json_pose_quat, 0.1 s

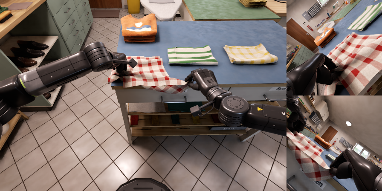R 532 -194 890, 65 18 -74, 72 19 67, 0, tips 16 39 125, 22 51 126, 3 48 126, -13 47 122, -28 49 109. L 600 94 875, 14 -3 -99, -97 20 -15, 0, tips 17 -43 122, 21 -58 125, 4 -58 124, -12 -54 122, -28 -56 110. Base. Head 0 46. Camera 123 -1 1308, 62 0 -79, 0 -100 0
{"right": {"position": [0.532, -0.194, 0.890], "rotation": [0.218, 0.567, 0.741, 0.285], "gripper": 0.000, "thumb": [0.016, 0.039, 0.125], "index": [0.022, 0.051, 0.126], "middle": [0.003, 0.048, 0.126], "ring": [-0.013, 0.047, 0.122], "little": [-0.028, 0.049, 0.109]}, "left": {"position": [0.600, 0.094, 0.875], "rotation": [0.045, -0.629, 0.774, -0.058], "gripper": 0.000, "thumb": [0.017, -0.043, 0.122], "index": [0.021, -0.058, 0.125], "middle": [0.004, -0.058, 0.124], "ring": [-0.012, -0.054, 0.122], "little": [-0.028, -0.056, 0.110]}, "base": [0.000, 0.000, 0.000], "head": [-0.001, 0.799]}

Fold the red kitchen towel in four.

{"right": {"position": [0.534, -0.194, 0.891], "thumb": [0.017, 0.055, 0.120], "index": [0.020, 0.040, 0.122], "middle": [0.004, 0.044, 0.124]}, "left": {"position": [0.612, 0.093, 0.873], "rotation": [0.048, -0.629, 0.774, -0.055], "thumb": [0.016, -0.048, 0.120], "index": [0.020, -0.053, 0.123], "middle": [0.004, -0.057, 0.124]}}
